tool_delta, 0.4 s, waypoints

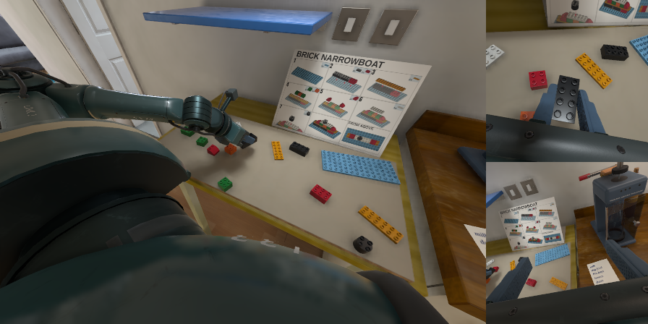R 414 35 -21, 32 38 87, 93 5 -37, 110. L 13 337 427, 56 69 46, 63 0 -77, 30. Base. Head 41 47. Camera 423, 0 73 68, 100 0 0

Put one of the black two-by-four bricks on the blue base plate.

R500500500 L567606570464501534470 B500500500 E499500
